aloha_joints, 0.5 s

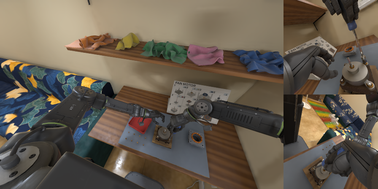R joints 88 40 -109 107 114 -52 -58, 400 -72 246, -3 -8 -100, -37 93 -6, 20, tips 13 22 104, 21 53 106, 5 56 105, -8 36 47, -18 35 43. L joints 69 37 -114 90 41 12 43, 478 13 151, -1 -51 -86, -53 73 -43, 26, tips 12 -20 104, 20 -59 106, 5 -58 105, -8 -34 55, -18 -33 50. Torso joints 841. Base. Camera 129 26 753, 66 23 -71, 33 -94 0
[1.201, 0.649, -1.992, 1.574, 0.720, 0.201, 0.745, 0.32, 0.012, -0.020, 0.104, 0.020, -0.059, 0.106, 0.005, -0.058, 0.105, -0.008, -0.034, 0.055, -0.018, -0.033, 0.050, 1.540, 0.702, -1.895, 1.866, 1.994, -0.913, -1.012, 0.25, 0.013, 0.022, 0.104, 0.021, 0.053, 0.106, 0.005, 0.056, 0.105, -0.008, 0.036, 0.047, -0.018, 0.035, 0.043, 0.841, 0.000, 0.000, 0.000]

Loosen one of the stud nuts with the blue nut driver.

[1.199, 0.651, -1.989, 1.579, 0.720, 0.198, 0.742, 0.32, 0.012, -0.020, 0.104, 0.020, -0.059, 0.105, 0.005, -0.059, 0.105, -0.008, -0.034, 0.056, -0.018, -0.033, 0.049, 1.499, 0.641, -1.824, 1.778, 2.066, -1.115, -1.294, 0.07, 0.013, 0.032, 0.102, 0.020, 0.048, 0.104, 0.006, 0.051, 0.104, -0.009, 0.035, 0.047, -0.018, 0.035, 0.043, 0.841, 0.000, 0.000, 0.000]
